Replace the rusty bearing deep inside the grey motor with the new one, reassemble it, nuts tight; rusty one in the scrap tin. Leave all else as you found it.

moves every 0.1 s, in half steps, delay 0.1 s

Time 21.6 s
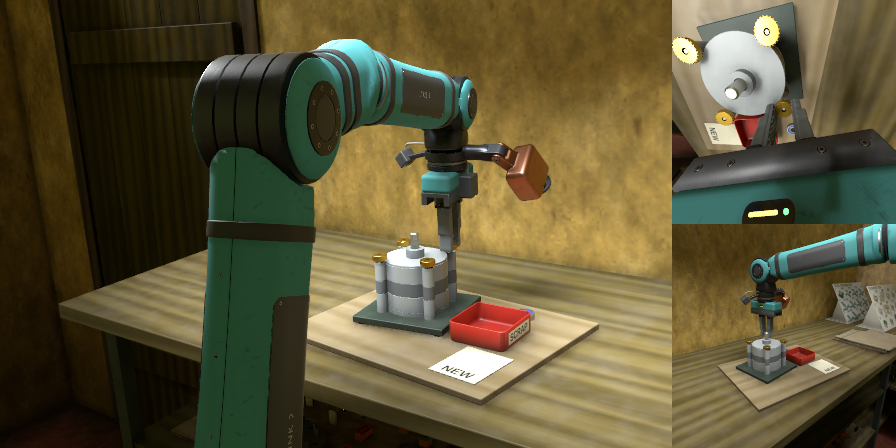C515 R542594563500600500540500592021

R497496497500350500500
R497496497501348502500
R497494497501348502500
R497494497501348502500
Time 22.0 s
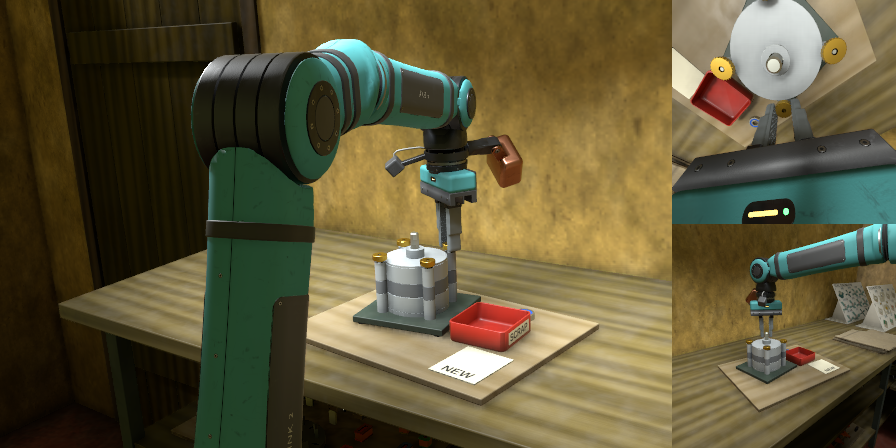C515 R542594563500600500450500586020

R497494497501348502500
R499494498500348500500
R499494498500348500500
R499494498500350500500
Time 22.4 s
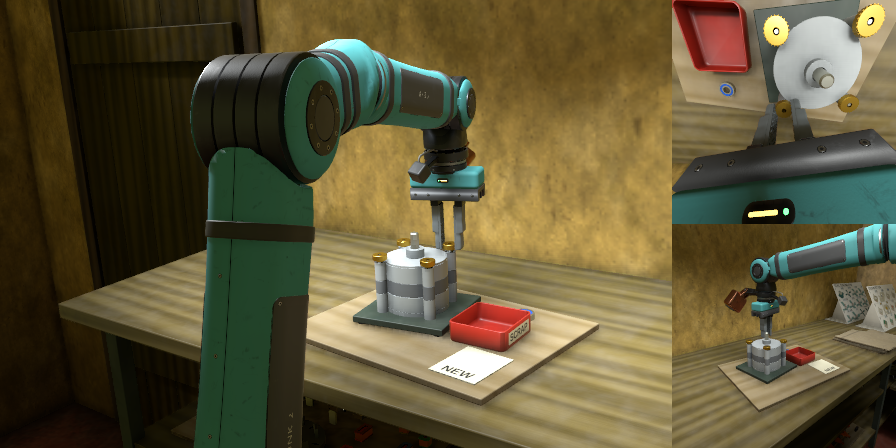C515 R542594563501600500402501520020

R497494497498350501500
R497494497498350501500
R497494497498348501500
R497492497500348500500
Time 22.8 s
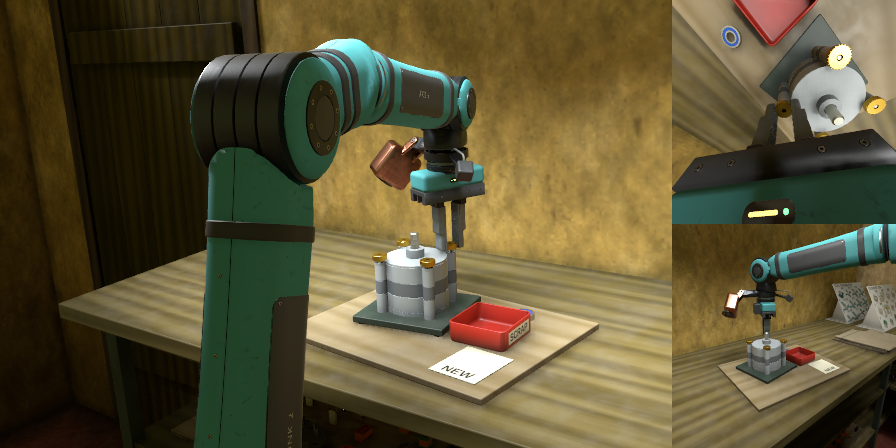C515 R542593563500600500419500441020

R497492497500348500500
R497492497500348500500
R497492497500348500500
R497492497500348500500
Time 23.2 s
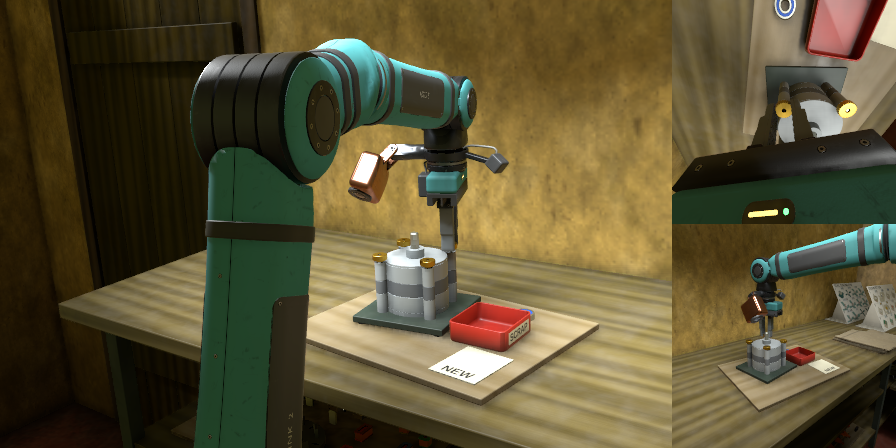C515 R542593563500600501490501401020

R497492497499348498500
R497492497499348498500
R497492497499356498500
R497492497500396500500
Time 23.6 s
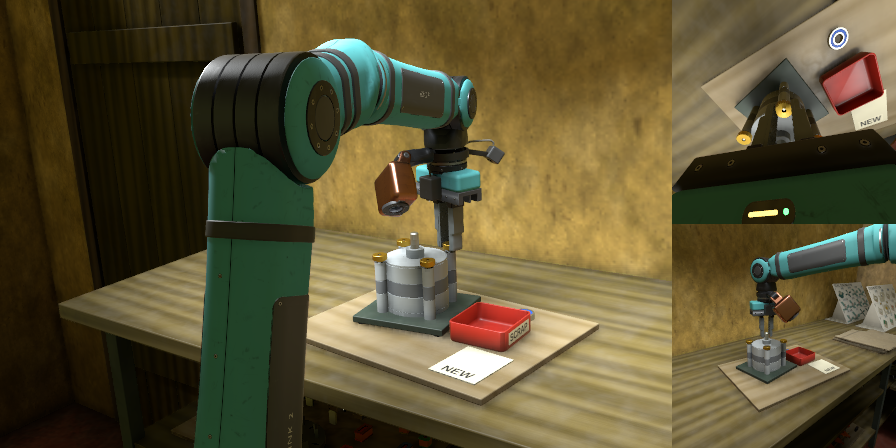C515 R542593563500600501566500425020

R497492497500440500500
hold
hold
hold
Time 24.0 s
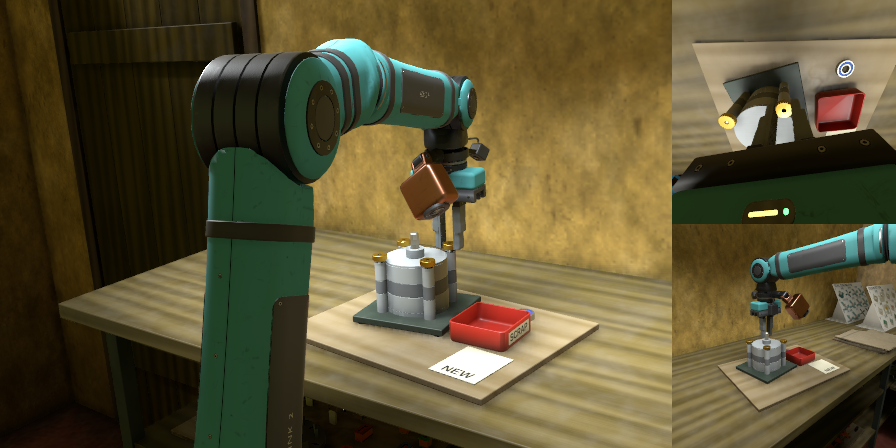C515 R542593563500600500584500445020

hold
R497494497500516500510
R497496497500536500509
R500498497500576500500
R502502499498610501500
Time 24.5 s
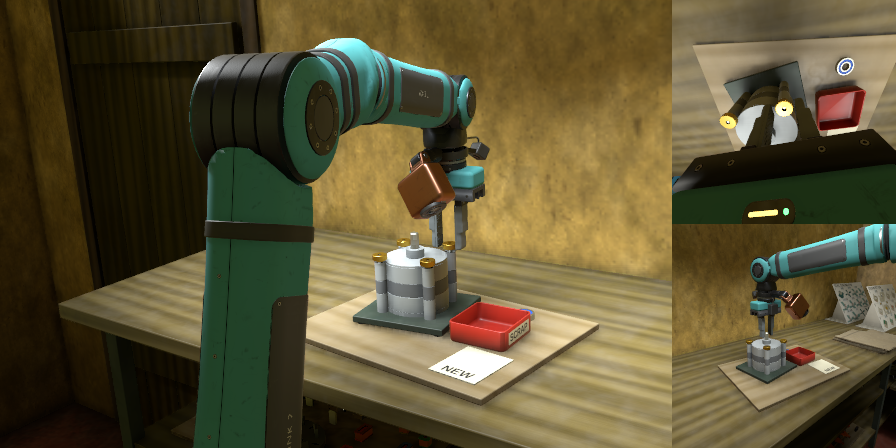C515 R541593563500600500577500437029

R502500499500636500500
R500498497500646500500
R499498498500650500500
R499498498501650502500
